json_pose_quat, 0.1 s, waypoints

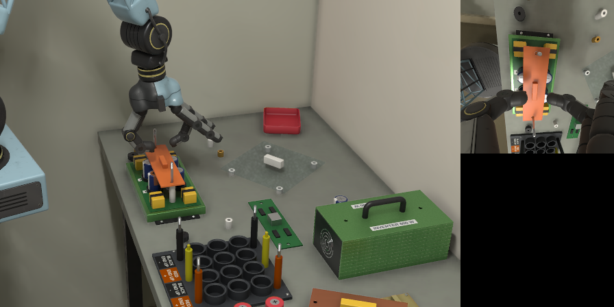R 502 66 111, 10 -2 -99, 97 -22 11, 33, tips 0 -29 158, 30 123 159, 0 27 160, -30 122 159. Base. Camera -179 -1329 922, 46 75 -47, 86 -52 2
{"arm": {"position": [0.502, 0.066, 0.111], "rotation": [0.041, 0.782, 0.622, 0.034], "gripper": 0.033, "thumb": [0.000, -0.029, 0.158], "index": [0.030, 0.123, 0.159], "middle": [0.000, 0.027, 0.160], "ring": [-0.030, 0.122, 0.159]}, "base": [0.000, 0.000, 0.000]}

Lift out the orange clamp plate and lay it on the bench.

{"arm": {"position": [0.502, 0.063, 0.104], "gripper": 0.029, "thumb": [0.000, -0.025, 0.158], "index": [0.030, 0.124, 0.158], "middle": [0.000, 0.024, 0.160], "ring": [-0.030, 0.125, 0.157]}, "base": [0.000, 0.000, 0.001]}
